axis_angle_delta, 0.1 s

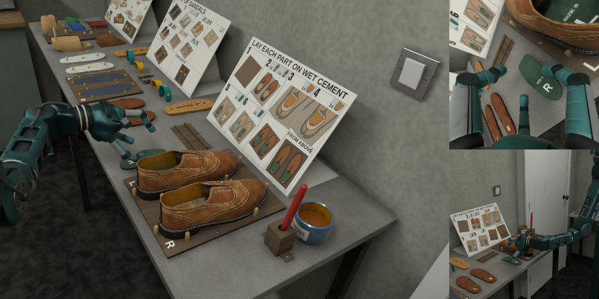R 543 -248 970, 22 -68 -70, -21 66 -72, 70, tips 0 -43 153, 38 22 153, -38 22 153. Base. Camera -250 -236 1521, 77 -24 -59, -24 -97 9

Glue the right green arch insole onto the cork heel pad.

position: 0.0 0.0 -0.4; gripper: 7.1; thumb: 0.0 0.0 0.0; index: 0.0 0.0 0.0; middle: -0.1 0.0 0.0
base: 0.0 0.0 0.0
